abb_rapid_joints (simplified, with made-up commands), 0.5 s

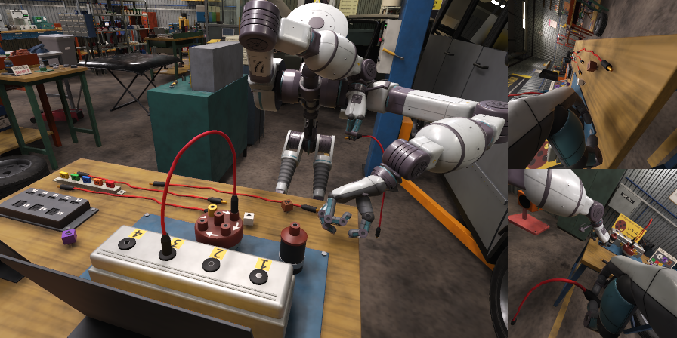R joints 158 -5 -88 132 91 -98 143, 356 201 130, 0 1 -100, 99 -12 0, 3, tips 25 41 134, 27 72 135, 9 56 78. L joints 128 60 -95 106 99 -34 -66, 820 194 37, 64 -3 -76, 6 100 0, 14, tips 24 -34 133, 26 -82 136, 9 -54 93. Torso joints 280. Base. Camera 1450 140 536, -85 -25 -47, -29 96 2
T_ROB_R: MoveAbsJ [158.4,-5.1,-87.8,132.1,91.3,-97.8,143.3], v10, fine, tool0;
T_ROB_R: g_MoveTo 3.0;
T_ROB_R: Set_thumb [25.1,40.8,133.6];
T_ROB_R: Set_index [27.4,72.5,134.9];
T_ROB_R: Set_middle [8.5,55.9,78.4];
T_ROB_L: MoveAbsJ [127.7,60.1,-95.1,106.2,98.8,-34.4,-66.0], v10, fine, tool0;
T_ROB_L: g_MoveTo 13.9;
T_ROB_L: Set_thumb [24.4,-33.9,133.3];
T_ROB_L: Set_index [25.8,-82.2,135.7];
T_ROB_L: Set_middle [8.6,-54.3,92.7];
Set_torso [279.6];
Set_base [0.0,0.0,0.0];

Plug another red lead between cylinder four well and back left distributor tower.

T_ROB_R: MoveAbsJ [158.4,-5.0,-87.7,132.2,91.3,-97.8,143.4], v10, fine, tool0;
T_ROB_R: g_MoveTo 0.0;
T_ROB_R: Set_thumb [27.0,49.4,130.5];
T_ROB_R: Set_index [28.9,64.3,130.2];
T_ROB_R: Set_middle [8.6,55.9,78.5];
T_ROB_L: Set_thumb [24.3,-33.5,133.2];
T_ROB_L: Set_index [25.8,-82.1,135.6];
T_ROB_L: Set_middle [8.6,-54.2,92.0];
